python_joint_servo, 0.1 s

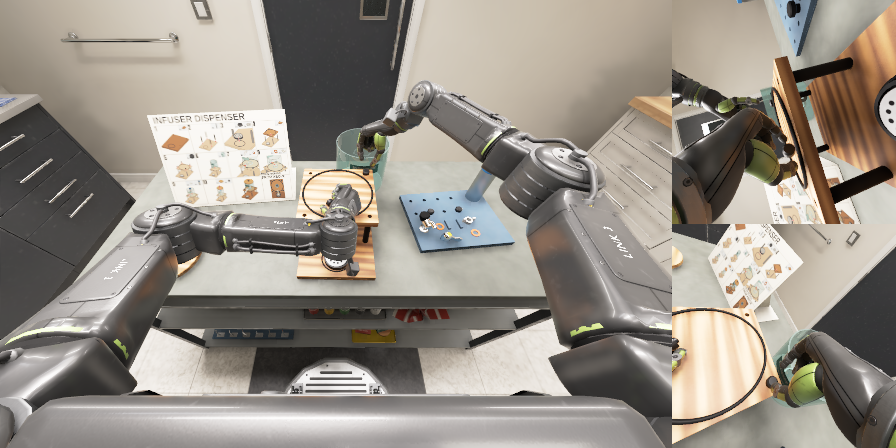R joints 86 20 -84 45 106 -58 -22, 668 -94 193, -10 12 -99, 72 70 2, 14, tips 15 26 124, 15 67 126, 6 43 74, -10 40 66, -21 39 59. L joints 68 16 -92 109 1 -90 20, 522 12 157, 68 54 -50, -61 79 1, 20, tips 15 -23 124, 15 -71 126, 6 -43 74, -10 -40 66, -21 -39 60. Torso joints 459. Base. Head 0 52. Camera 101 -1 602, 62 0 -79, 0 -100 0
right.servo_j([1.507, 0.344, -1.458, 0.790, 1.844, -1.017, -0.389])
right.gripper.move(0.014)
right.move_thumb(0.015, 0.026, 0.124)
right.move_index(0.015, 0.067, 0.126)
right.move_middle(0.006, 0.043, 0.074)
right.move_ring(-0.010, 0.040, 0.066)
right.move_little(-0.021, 0.039, 0.059)
left.servo_j([1.189, 0.285, -1.609, 1.909, 0.018, -1.575, 0.345])
left.gripper.move(0.020)
left.move_thumb(0.015, -0.023, 0.124)
left.move_index(0.015, -0.071, 0.126)
left.move_middle(0.006, -0.043, 0.074)
left.move_ring(-0.010, -0.040, 0.066)
left.move_little(-0.021, -0.039, 0.060)
torso.move(0.459)
base.move(0.000, 0.000, 0.000)
head.move(0.001, 0.899)

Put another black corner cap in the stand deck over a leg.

right.move_middle(0.006, 0.044, 0.074)
left.servo_j([1.183, 0.287, -1.613, 1.907, 0.010, -1.571, 0.349])
left.move_index(0.015, -0.072, 0.126)
head.move(0.000, 0.898)
